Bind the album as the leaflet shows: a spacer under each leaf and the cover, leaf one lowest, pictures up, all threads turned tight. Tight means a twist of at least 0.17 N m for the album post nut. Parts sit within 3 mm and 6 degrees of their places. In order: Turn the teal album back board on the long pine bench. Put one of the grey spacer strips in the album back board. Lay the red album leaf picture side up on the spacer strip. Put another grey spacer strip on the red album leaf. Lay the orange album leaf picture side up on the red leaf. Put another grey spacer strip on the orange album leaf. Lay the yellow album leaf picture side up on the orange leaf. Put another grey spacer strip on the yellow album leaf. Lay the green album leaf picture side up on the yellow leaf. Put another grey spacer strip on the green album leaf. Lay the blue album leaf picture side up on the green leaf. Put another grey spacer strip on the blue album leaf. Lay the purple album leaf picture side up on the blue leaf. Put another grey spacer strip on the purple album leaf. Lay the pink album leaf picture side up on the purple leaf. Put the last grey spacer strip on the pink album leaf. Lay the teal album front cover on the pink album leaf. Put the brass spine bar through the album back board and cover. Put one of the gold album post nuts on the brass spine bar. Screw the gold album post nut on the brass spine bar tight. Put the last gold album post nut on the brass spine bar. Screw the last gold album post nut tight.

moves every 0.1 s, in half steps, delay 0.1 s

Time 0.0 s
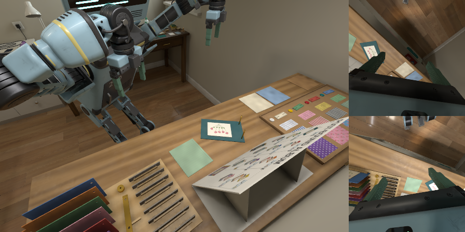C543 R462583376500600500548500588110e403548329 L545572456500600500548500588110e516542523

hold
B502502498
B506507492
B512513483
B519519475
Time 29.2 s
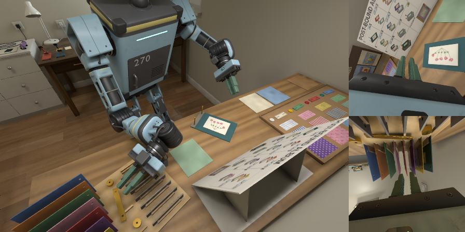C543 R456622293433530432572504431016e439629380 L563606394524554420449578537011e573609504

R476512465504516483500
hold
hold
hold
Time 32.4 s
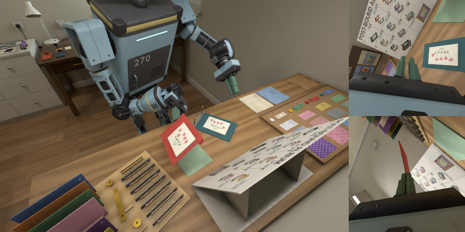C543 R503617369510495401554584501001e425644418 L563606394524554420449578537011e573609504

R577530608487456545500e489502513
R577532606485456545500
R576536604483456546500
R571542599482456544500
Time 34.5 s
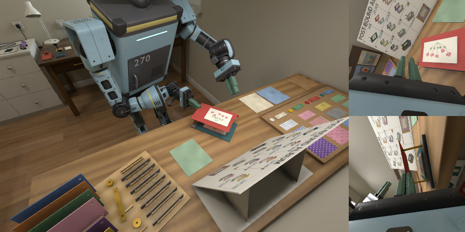C543 R529634405562500421500600500001e422645422 L563606394524554420449578537011e573609504

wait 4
R498498500
R498496500
hold
R500500500500498500500
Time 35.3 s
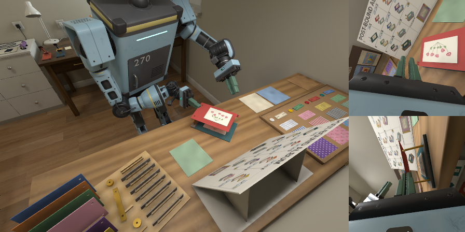C543 R528634405562500421500600500001e422645422 L563606394524554420449578537011e573609504

R502502500
R500506500
R500510500
R500512500
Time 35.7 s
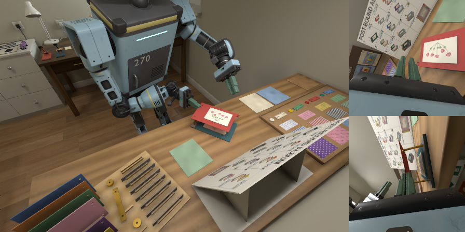C543 R529634405563500422500600500001e422645422 L563606394524554420449578537011e573609504

R500508500
R500508500
R500506500
hold
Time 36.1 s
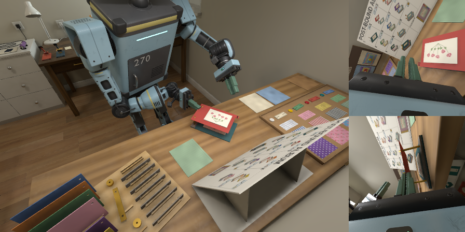C543 R529636405563500422500600500001e422645422 L563606394524554420449578537011e573609504

R500498500
R500498500
hold
hold
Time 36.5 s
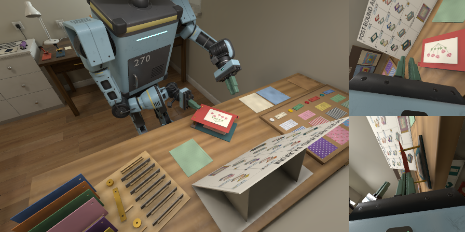C543 R529636405563500422500600500001e422645422 L563606394524554420449578537011e573609504

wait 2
R500504500
R500508500
R500518500
R501530498
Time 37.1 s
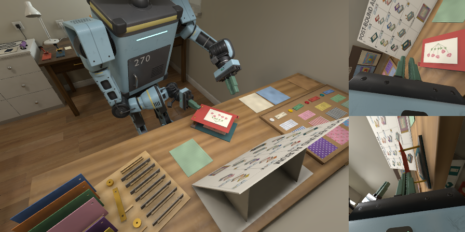C543 R529637405563499422501600499001e422645422 L563606394524554419449578537011e573609504

R501542498
R500550498501500506510
R501522498500500500507
R500506500
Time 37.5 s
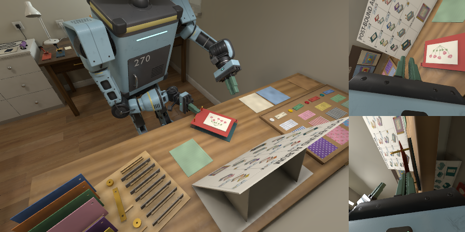C543 R529644405563500422500600500001e421645421 L563606394524554420449577537011e573609504

hold
hold
hold
R497500503
